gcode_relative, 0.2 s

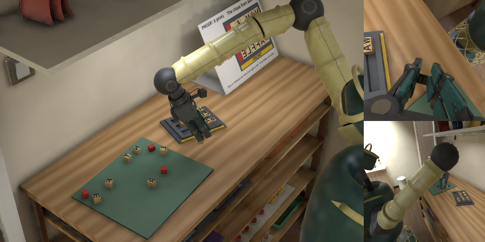R 613 -120 98, -42 -26 -87, -55 84 1, 21. Base. Camera -11 1078 1150, 41 -69 -60, -86 -51 0

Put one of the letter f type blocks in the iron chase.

G91 G1 X23.9 Y-55.1 Z-2.1 A-0.3 B-0.2 C11.7 S13.1
